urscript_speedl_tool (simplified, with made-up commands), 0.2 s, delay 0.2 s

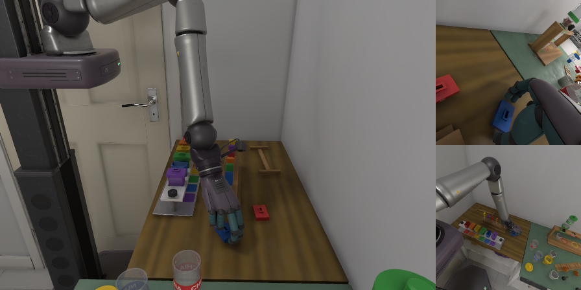R 26 472 535, 0 100 0, 46 0 -89, 64, tips 15 7 124, 24 87 125, 6 87 125, -10 40 66, -21 39 59. Camera 493, 0 42 91, 100 -1 0

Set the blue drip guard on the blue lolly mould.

speedl(in_tool([0.000, 0.000, 0.000, 0.00, 0.00, 0.00]), a=5)
rq_move(116)
set_thumb([0.000, 0.025, 0.000])
set_index([0.000, 0.003, 0.000])
set_middle([0.000, 0.003, 0.000])
set_ring([0.000, 0.000, 0.000])
set_little([-0.001, 0.000, -0.005])
